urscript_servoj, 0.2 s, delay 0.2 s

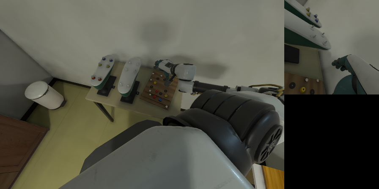R joints -37 62 116 -1 -27 51, 381 -407 199, 28 -13 -95, 95 16 26, 96, tips 15 -12 123, 21 106 124, 4 106 125, -13 107 122, -28 104 102. Torso joints 441. Base. Head -33 61. Camera 45 -41 785, 40 -26 -88, -54 -84 0
servoj([-0.6517, 1.0823, 2.0239, -0.0219, -0.4636, 0.8911])
rq_move(0)
set_thumb([0.015, -0.012, 0.123])
set_index([0.021, 0.106, 0.124])
set_middle([0.004, 0.106, 0.125])
set_ring([-0.013, 0.107, 0.122])
set_little([-0.028, 0.104, 0.102])
set_torso([0.441])
set_base([0.000, 0.000, 0.0000])
set_head([-0.5756, 1.0668])

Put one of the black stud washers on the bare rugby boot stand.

servoj([-0.7382, 1.0962, 2.0128, 0.0814, -0.6108, 1.1157])
set_base([0.000, 0.000, 0.0003])
